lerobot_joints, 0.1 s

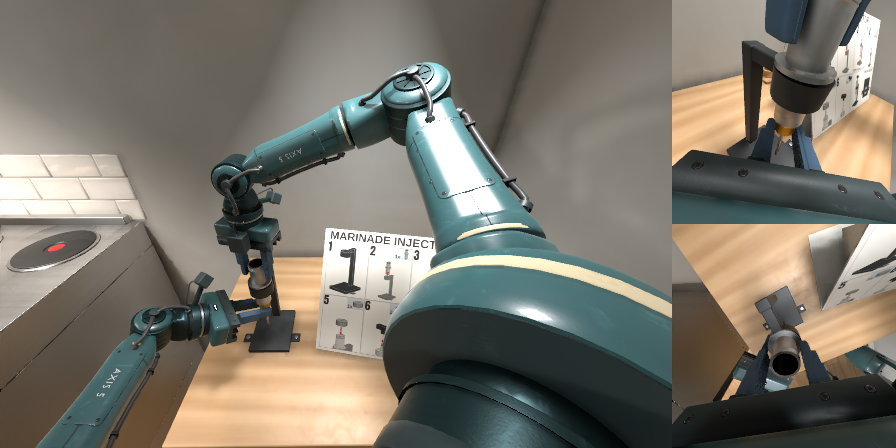R joints -53 138 42 98 -64 68 102, 477 -261 993, -1 0 -100, -89 -46 1, 43. L joints 53 -16 -53 35 -80 60 -85, 476 -253 882, -20 -90 -38, -98 22 0, 24. Torso joints 403. Base. Head -49 32. Camera 88 -68 1353, 56 -64 -52, -75 -66 0
{"right_j1.pos": -53.3, "right_j2.pos": 138.5, "right_j3.pos": 42.1, "right_j4.pos": 98.1, "right_j5.pos": -64.4, "right_j6.pos": 67.7, "right_j7.pos": 102.3, "right_grip.pos": 39, "left_j1.pos": 53.1, "left_j2.pos": -16.3, "left_j3.pos": -52.6, "left_j4.pos": 35.2, "left_j5.pos": -79.6, "left_j6.pos": 60.0, "left_j7.pos": -84.5, "left_grip.pos": 22, "t1.pos": 403.1, "forward.pos": 0.0, "left.pos": 0.0, "turn_left.pos": 0.0, "pan.pos": -49.0, "tilt.pos": 31.6}

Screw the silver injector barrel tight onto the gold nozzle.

{"right_j1.pos": -55.2, "right_j2.pos": 136.8, "right_j3.pos": 45.4, "right_j4.pos": 98.2, "right_j5.pos": -66.6, "right_j6.pos": 69.8, "right_j7.pos": 76.8, "right_grip.pos": 39, "left_j1.pos": 53.1, "left_j2.pos": -16.2, "left_j3.pos": -52.6, "left_j4.pos": 35.4, "left_j5.pos": -79.4, "left_j6.pos": 60.1, "left_j7.pos": -84.4, "left_grip.pos": 0, "t1.pos": 402.8, "forward.pos": 0.0, "left.pos": 0.0, "turn_left.pos": 0.0, "pan.pos": -48.9, "tilt.pos": 31.6}
